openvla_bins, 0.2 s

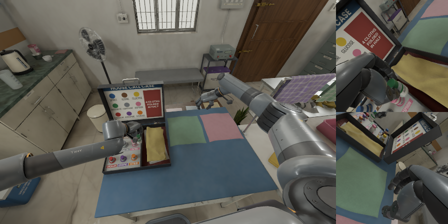R 239 -31 838, -2 59 81, -99 -11 6, 38, tips 17 19 123, 26 74 124, 6 74 124, -13 40 67. L -170 139 696, 1 71 71, -29 68 -67, 17, tips 17 -31 124, 25 -65 125, 6 -63 125, -14 -43 56. Base. Head -11 46. Camera 755, 0 -70 -72

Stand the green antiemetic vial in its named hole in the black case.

128 128 128 128 128 128 103 128 128 128 128 128 128 128 128 128 128 128 128 95 126 130 128 116 115 5 128 128 128 128 128 128 128 128 128 128 128 128 128 128 128 128 128
